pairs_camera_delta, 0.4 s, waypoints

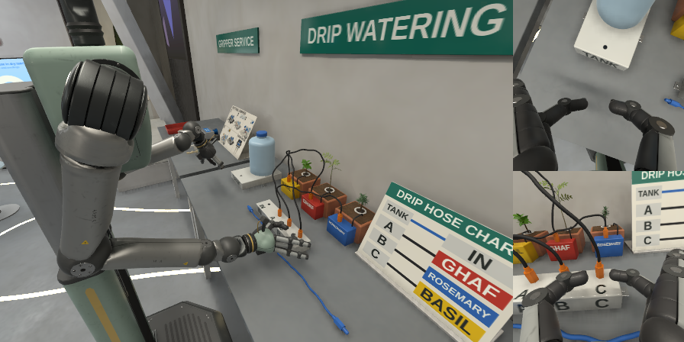R 121 209 833, 90 -14 42, 44 40 -81, 28, tips 0 -23 129, 23 99 133, 0 22 131, -23 102 130. L -190 -23 1179, 36 64 67, 69 30 -66, 28, tips 0 24 129, 23 -102 129, 0 -22 131, -23 -102 130. Base. Camera 1452, -3 -89 -46

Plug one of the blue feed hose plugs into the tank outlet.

R: position x=-3 y=-1 z=-3 rotation rx=+0.1 ry=+0.1 rz=-0.1 grip=+1 thumb thumb_x=+0 thumb_y=-1 thumb_z=+0 index index_x=+0 index_y=+4 index_z=-4 middle middle_x=+0 middle_y=+0 middle_z=+0 ring ring_x=+0 ring_y=+2 ring_z=-2 | L: position x=+0 y=+0 z=+0 thumb thumb_x=+0 thumb_y=+0 thumb_z=+0 index index_x=+0 index_y=+0 index_z=+0 middle middle_x=+0 middle_y=-1 middle_z=+0 ring ring_x=+0 ring_y=+0 ring_z=+0 | base forward=+0 left=+0 turn_left=+0.0
